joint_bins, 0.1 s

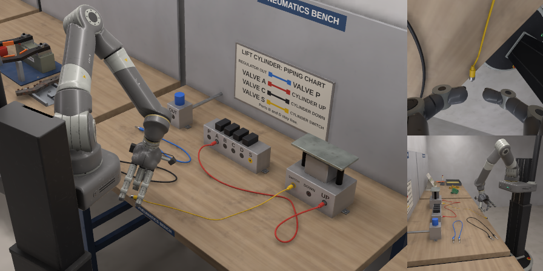R joints -39 56 -47 137 -81 -62 -84, 354 22 77, -17 24 -96, -92 -40 6, 22, tips 0 -24 158, 30 125 157, 0 22 160, -30 124 157. Torso joints 875. Base. Camera -958 -1121 1401, 70 46 -54, 55 -84 0

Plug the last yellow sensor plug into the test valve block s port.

132 134 135 125 136 130 122 37 128 128 128 128 128 128 128 128 128 128 128 128 128 128 128 128
